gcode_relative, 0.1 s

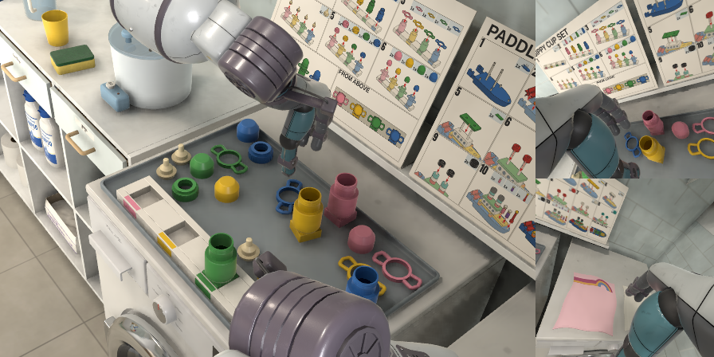R 770 -378 304, 1 0 -100, 100 0 1, 119, tips 21 -14 152, 30 130 154, 6 130 154. L 840 143 224, 1 -1 -100, -66 -75 0, 56, tips 21 -20 153, 34 -97 155, 9 -97 154. Camera 531 -653 912, 23 71 -66, 96 -26 6

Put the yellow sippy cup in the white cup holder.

T2 G91 G1 X5.6 Y4.7 Z-15.3 A0.4 B0.3 C-2.3 S56.0
